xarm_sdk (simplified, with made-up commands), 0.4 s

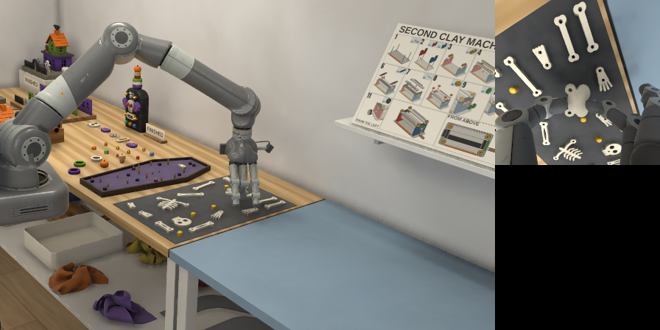R 673 -114 51, 0 0 -100, -30 -95 0, 28, tips 0 -28 158, 30 112 167, 0 23 160, -30 112 167. Base. Camera -276 -1666 786, 50 80 -34, 86 -51 7
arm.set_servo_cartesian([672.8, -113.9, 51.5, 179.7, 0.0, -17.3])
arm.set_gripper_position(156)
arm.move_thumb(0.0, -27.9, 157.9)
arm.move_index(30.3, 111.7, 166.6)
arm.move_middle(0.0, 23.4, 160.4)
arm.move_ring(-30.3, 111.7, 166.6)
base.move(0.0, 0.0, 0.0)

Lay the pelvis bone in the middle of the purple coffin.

arm.set_servo_cartesian([673.0, -113.6, 59.2, 179.7, 0.2, -17.3])
arm.set_gripper_position(73)
arm.move_thumb(0.0, -25.6, 157.0)
arm.move_index(30.3, 110.3, 167.5)
arm.move_middle(0.0, 20.0, 159.2)
arm.move_ring(-30.3, 110.3, 167.4)
